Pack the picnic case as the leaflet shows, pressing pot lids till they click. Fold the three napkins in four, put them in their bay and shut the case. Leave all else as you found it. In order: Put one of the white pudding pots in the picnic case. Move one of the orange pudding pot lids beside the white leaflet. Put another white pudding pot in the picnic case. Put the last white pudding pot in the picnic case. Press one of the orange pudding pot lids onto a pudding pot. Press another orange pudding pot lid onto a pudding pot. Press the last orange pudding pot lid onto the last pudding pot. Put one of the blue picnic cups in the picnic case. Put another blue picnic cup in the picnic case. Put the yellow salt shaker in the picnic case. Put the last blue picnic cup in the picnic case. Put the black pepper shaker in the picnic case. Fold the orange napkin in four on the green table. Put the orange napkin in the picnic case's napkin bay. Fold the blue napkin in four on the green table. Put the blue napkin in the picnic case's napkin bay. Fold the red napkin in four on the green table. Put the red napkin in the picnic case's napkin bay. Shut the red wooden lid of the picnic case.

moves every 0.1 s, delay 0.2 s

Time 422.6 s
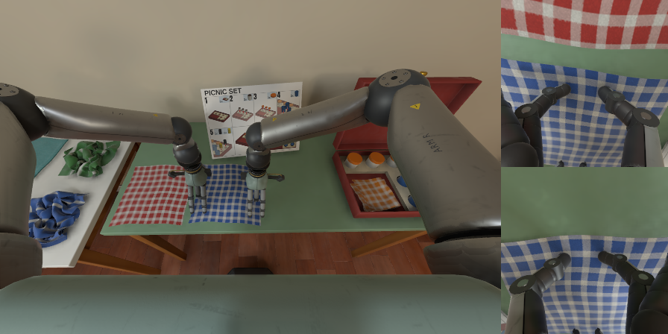C555 R507663332500600500501500400035t500472645i523602629m500526646r477602629e567549320 L453662336500600500499500600035t500527645i523398629m500474646r477398630e399549307 E500554

hold
Lt500496500
Rt500505500m500496500 Lt500496500m500504500
Rm500496500 Lt500496500m500504500
Rt500504500m500496500 Lt500496500m500504500
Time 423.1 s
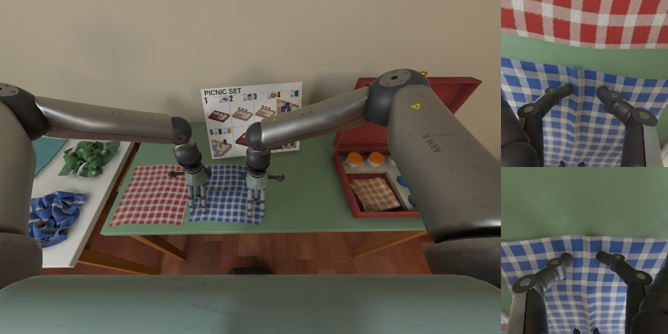C555 R507663332500600500501500400028t500477645i523602629m500522646r477602629e567549320 L453662337501600500499500600028t500524645i523398629m500478646r477398629e399549307 E500554

Rt500504500m500496500 L500501498t500496500m500504500
Rt500504500m500496500 Lt500496500m500504500
Rt500504500 Lm500504501
Rt500504501m500497501 Lt500497501m500504501
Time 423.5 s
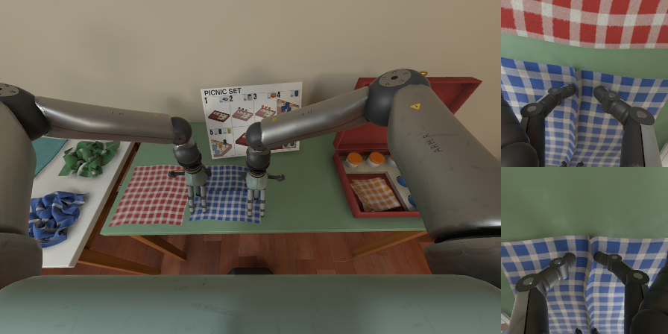C555 R507663332500600500501500400019t500481645i523602629m500518646r477602629e567549320 L453662336501600500499500600020t500520644i523398629m500483646r477398629e399549307 E500554

Rt500504501m500497501 Lt500497501m500504501
Rt500504500m500496500 Lt500496500m500505500
Rt500505500m500495500 Lt500495500m500505500
Rt500506500m500495500 Lt500495500m500505500
